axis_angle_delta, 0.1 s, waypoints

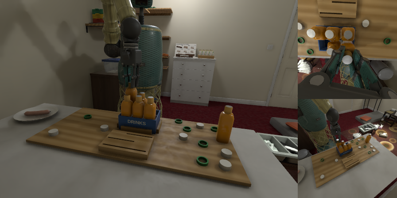R 672 -54 215, 1 0 -100, -52 -85 0, 24. Camera 1374 -22 373, -95 7 -32, 7 100 3

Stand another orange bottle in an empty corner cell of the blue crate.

position: 0.0 0.0 -3.0; rotation: -0.03 0.70 -0.71 0.7; gripper: 0.0
